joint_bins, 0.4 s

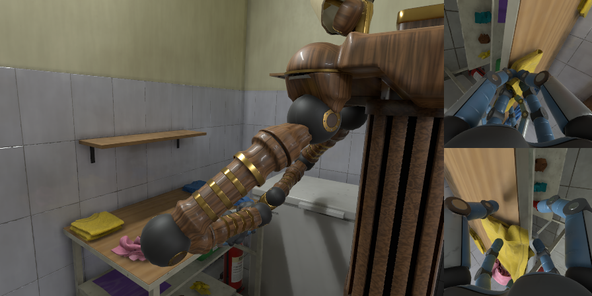R joints 52 56 -136 129 -10 -84 -32, 510 -72 5, 71 9 -70, -51 75 -42, 102, tips 0 -61 179, 61 0 179, 0 61 179, -60 0 179. L joints 59 58 -144 136 -24 -83 -23, 489 95 47, 79 -14 -60, 41 84 35, 7, tips 0 11 181, 14 -2 182, 1 -15 182, -12 1 181. Torso joints 381. Base. Camera -109 901 592, 57 -80 -17, -81 -58 3

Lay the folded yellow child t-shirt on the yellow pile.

127 130 133 128 133 128 125 133 128 128 128 128 128 128 128 128 128 128 128 128 128 128 128 128 128 128 128 0 128 128 128 128 128 128 128 128 128 128 128 128 128 128 128 128
